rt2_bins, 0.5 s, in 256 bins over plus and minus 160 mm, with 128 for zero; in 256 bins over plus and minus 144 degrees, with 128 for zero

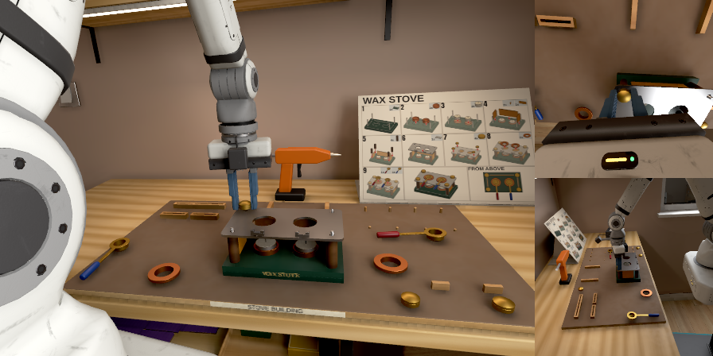R 508 35 104, 0 0 -100, 28 -96 0, 24. Base. Camera -13 -204 329, 90 33 -30, 32 -94 -6

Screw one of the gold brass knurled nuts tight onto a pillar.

0 128 127 128 128 128 71 255 128 128 128
